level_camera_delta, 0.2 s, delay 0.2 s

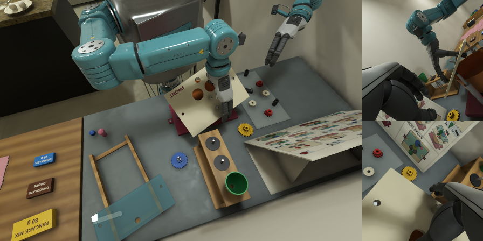R 84 460 362, -17 87 47, 33 50 -80, 96, tips 16 -6 124, 25 134 107, 4 143 111. L 270 400 449, -28 86 -42, 48 50 72, 27, tips 15 -26 124, 21 -68 125, 4 -68 125. Base. Camera 603, -7 87 49, 100 8 0

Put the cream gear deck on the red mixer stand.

R499499502500501500500t500500500i500500500m500497502 L500500500t500500500i500500500m499501500 B500500500
